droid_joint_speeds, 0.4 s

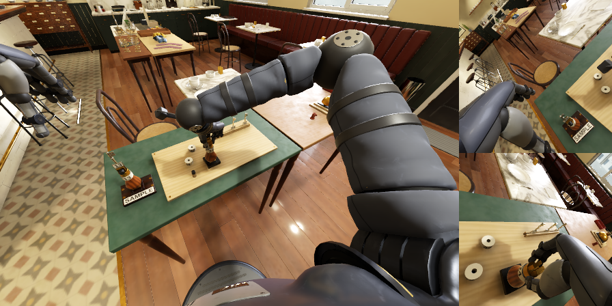R joints 112 19 -114 106 72 -85 120, 538 -74 940, 1 0 -100, 85 -53 0, 20, tips 15 28 124, 24 64 125, 6 63 125, -10 43 56, -22 42 51. L joints 116 55 -73 114 87 -100 59, 468 217 1173, 0 0 -100, -100 0 0, 96, tips 15 12 123, 21 -106 124, 4 -106 125, -13 -107 122, -28 -104 102. Torso joints 626. Base. Camera 126 -23 1336, 64 -20 -74, -30 -95 0

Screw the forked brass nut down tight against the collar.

[-0.04, -0.05, 0.05, -0.09, 0.08, -0.14, 0.16, 0.77, -0.007, -0.037, 0.008, 0.004, 0.024, 0.006, 0.000, 0.017, 0.004, 0.000, 0.000, 0.000, 0.000, 0.000, 0.000, 0.00, 0.00, 0.00, 0.00, 0.00, 0.00, 0.00, 0.00, 0.000, 0.000, 0.000, 0.000, 0.000, 0.000, 0.000, 0.000, 0.000, 0.000, 0.000, 0.000, 0.000, 0.000, 0.000, 0.000, 0.000, 0.000, 0.000]
